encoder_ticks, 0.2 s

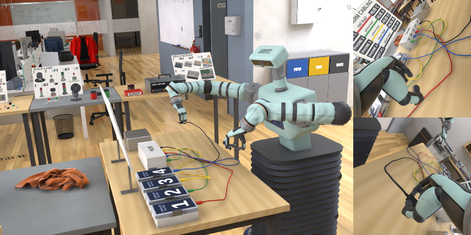R joints 85 72 -58 87 152 -92 -32, 537 -221 100, 1 0 -100, -3 100 0, 6, tips 16 26 91, 15 50 91, 6 38 53. L joints 77 105 -55 114 127 -62 12, 488 332 134, 1 -1 -100, -82 58 -1, 14, tips 14 -21 91, 14 -58 92, 5 -36 62. Torso joints 160. Base. Camera 1086 1620 696, -26 -92 -28, -96 28 -5
3015,2866,1388,3034,3772,1000,1686,6,16,26,91,15,50,91,6,38,53,2926,3242,1421,3343,3495,1343,2181,14,14,-21,91,14,-58,92,5,-36,62,160,0,0,2048

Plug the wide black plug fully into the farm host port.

3016,2867,1388,3038,3772,1001,1688,0,17,43,81,19,34,81,6,38,53,2926,3245,1421,3345,3498,1344,2178,14,14,-20,91,14,-58,92,5,-37,62,159,40,-11,2048
